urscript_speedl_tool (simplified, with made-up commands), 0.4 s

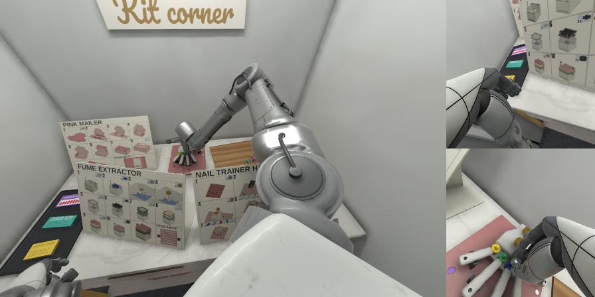R -212 586 646, 0 100 0, -30 0 95, 4, tips 17 39 135, 26 63 135, 6 56 134, -11 45 63. L -411 528 59, 0 100 0, 80 0 -61, 104, tips 9 10 133, 25 -112 135, 6 -113 135, -11 -113 131. Base. Head -53 41. Camera 660, 0 66 75, 100 0 0

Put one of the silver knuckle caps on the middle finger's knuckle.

right: speedl(in_tool([0.000, -0.001, 0.023, 0.00, 0.00, 0.00]), a=5)
right: rq_move(255)
right: set_thumb([0.000, 0.000, 0.000])
right: set_index([0.000, 0.000, 0.000])
right: set_middle([0.000, 0.000, 0.000])
right: set_ring([0.000, 0.000, 0.000])
left: speedl(in_tool([0.000, 0.000, 0.000, 0.00, 0.00, 0.00]), a=5)
left: rq_move(0)
left: set_thumb([0.000, 0.000, 0.000])
left: set_index([0.000, 0.000, 0.000])
left: set_middle([0.000, 0.000, 0.000])
left: set_ring([0.000, 0.000, 0.000])
set_base([0.000, 0.000, 0.000])
set_head([0.00, 0.00])
